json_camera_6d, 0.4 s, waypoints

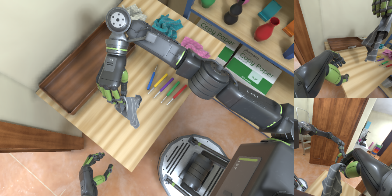R -74 2 618, 16 68 71, -42 70 -58, 0, tips 15 44 122, 22 56 125, 4 54 124, -12 51 122, -28 53 109. L -155 237 746, 48 -32 82, 68 73 -11, 35, tips 15 -22 124, 21 -72 125, 4 -72 125, -13 -72 122, -28 -75 109. Base. Camera 933, 1 -25 -97
{"right": {"position": [-0.074, 0.002, 0.618], "rotation": [0.891, 0.208, -0.404, -0.424, 0.699, -0.575], "gripper": 0.000, "thumb": [0.015, 0.044, 0.122], "index": [0.022, 0.056, 0.125], "middle": [0.004, 0.054, 0.124], "ring": [-0.012, 0.051, 0.122], "little": [-0.028, 0.053, 0.109]}, "left": {"position": [-0.155, 0.237, 0.746], "rotation": [0.561, -0.608, -0.561, 0.677, 0.727, -0.111], "gripper": 0.035, "thumb": [0.015, -0.022, 0.124], "index": [0.021, -0.072, 0.125], "middle": [0.004, -0.072, 0.125], "ring": [-0.013, -0.072, 0.122], "little": [-0.028, -0.075, 0.109]}, "base": [0.000, 0.000, 0.000]}

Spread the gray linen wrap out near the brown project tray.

{"right": {"position": [-0.065, 0.001, 0.602], "rotation": [0.874, 0.252, -0.415, -0.466, 0.676, -0.571], "gripper": 0.000, "thumb": [0.017, 0.051, 0.119], "index": [0.021, 0.049, 0.123], "middle": [0.004, 0.053, 0.124], "ring": [-0.013, 0.052, 0.122], "little": [-0.028, 0.054, 0.109]}, "left": {"position": [-0.139, 0.214, 0.758], "rotation": [0.498, -0.630, -0.596, 0.733, 0.673, -0.099], "gripper": 0.036, "thumb": [0.015, -0.021, 0.124], "index": [0.021, -0.072, 0.125], "middle": [0.004, -0.073, 0.125], "ring": [-0.013, -0.073, 0.122], "little": [-0.028, -0.075, 0.109]}, "base": [0.000, 0.000, 0.000]}
